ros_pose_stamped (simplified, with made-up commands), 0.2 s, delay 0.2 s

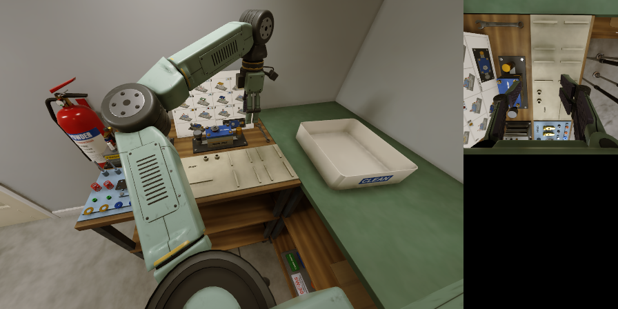R 709 -225 220, 0 0 -100, -100 6 0, 70. Camera 234 -23 511, 68 -20 -70, -28 -96 0
pose: {position: {x: 0.7089, y: -0.2247, z: 0.2203}, orientation: {x: 0.686, y: -0.728, z: -0.002, w: 0.000}}
gripper: {position: 0.0701}

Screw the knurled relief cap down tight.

finished: true
